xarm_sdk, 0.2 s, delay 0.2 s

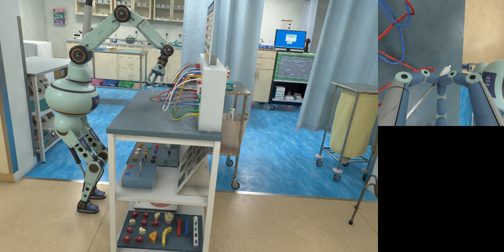R 442 -77 960, -32 -42 -85, -90 41 14, 1, tips 0 -12 132, 4 1 129, -8 6 133. Base. Camera 668 -1878 1336, 2 94 -33, 100 1 7
arm.set_servo_cartesian([442.3, -77.1, 959.5, 170.9, -30.3, -109.6])
arm.set_gripper_position(9)
arm.move_thumb(0.0, -12.0, 132.1)
arm.move_index(4.5, 1.3, 129.3)
arm.move_middle(-7.6, 5.8, 133.2)
base.move(0.0, 0.0, 0.0)

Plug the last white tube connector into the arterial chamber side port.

arm.set_servo_cartesian([464.2, -77.6, 987.7, 187.3, -24.9, -137.0])
arm.set_gripper_position(0)
arm.move_thumb(0.0, -4.0, 127.1)
arm.move_index(-3.5, -1.7, 124.3)
arm.move_middle(4.4, -2.2, 123.2)
base.move(0.0, -0.1, 0.0)
